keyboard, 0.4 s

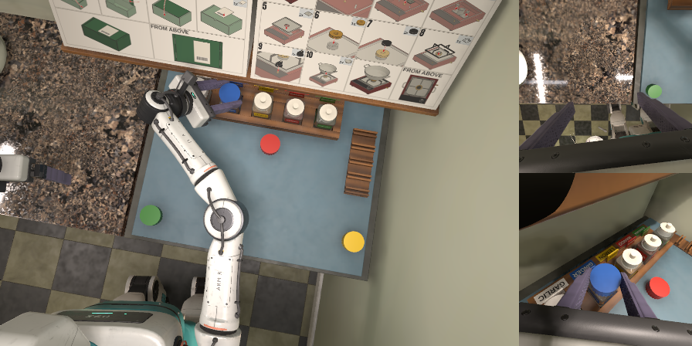R -73 1027 374, 62 69 38, 52 0 -86, 57. L -500 880 120, 0 100 0, 100 0 -2, 128. Base. Camera 1158, 1 99 15, 100 -1 0

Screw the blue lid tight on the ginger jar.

R> z12
